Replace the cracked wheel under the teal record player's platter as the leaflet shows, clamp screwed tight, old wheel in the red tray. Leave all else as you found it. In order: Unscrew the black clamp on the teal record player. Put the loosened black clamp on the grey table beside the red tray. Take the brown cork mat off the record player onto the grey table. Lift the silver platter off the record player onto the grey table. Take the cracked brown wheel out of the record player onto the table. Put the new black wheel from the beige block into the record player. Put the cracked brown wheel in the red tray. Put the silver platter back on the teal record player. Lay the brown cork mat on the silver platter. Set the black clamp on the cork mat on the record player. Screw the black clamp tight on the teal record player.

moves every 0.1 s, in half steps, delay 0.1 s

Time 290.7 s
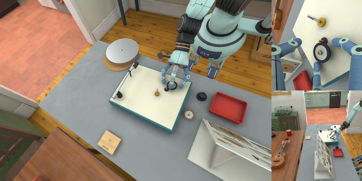C560 R523631327471566430527575560075t500454647i539523646m461523646e580514393

R519462487
R529476478
R535492475
R534502476
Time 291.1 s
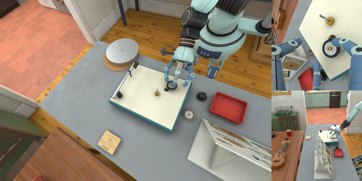C560 R527624324471566430527575560075t500454647i539523646m461523646e587511397

R520510486
R507514495
R501514498
R500512500
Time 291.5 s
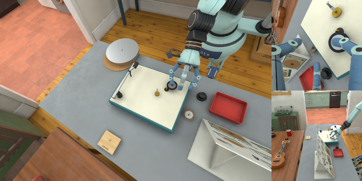C560 R532625321471566430527575560075t500454647i540522646m461523646e587511396

hold
Ri501505501
Ri501506502
Ri502507502
R500500497t500506500i494502502m505497500
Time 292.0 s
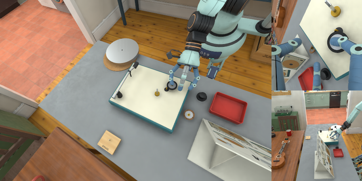C560 R532626321471566431526575560073t500454647i539518646m461523646e586511395

R503480497497498500500t500512500i488498501m510494500
R507460495t500512500i488497500m510494500
R510462495504504493500t500512500i488494499m510494500
R511480491512510486500t500512500i489493500m510494500
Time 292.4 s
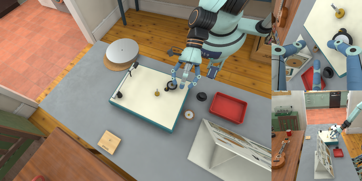C560 R533620320471565430526576560052t500466647i529517647m469518647e590510398

R521492473514514483500t500511500i491494500m510494500
R532498456515518486500t500506500i495497500m506496500
R539498454513522490500t500504500i497498500m504497500
R544500461511524493500t500503499i496498499m503498499
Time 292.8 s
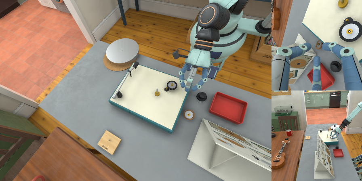C560 R538619314471575441541566563030t500477647i519511647m479512647e593509400

R542508470510526498500t500508497i490494496m509495496
R536516476509528502500t500501500i500500499m502499500
R534524476503528508500t500498501i503502501
R534532476501526511500i505503502
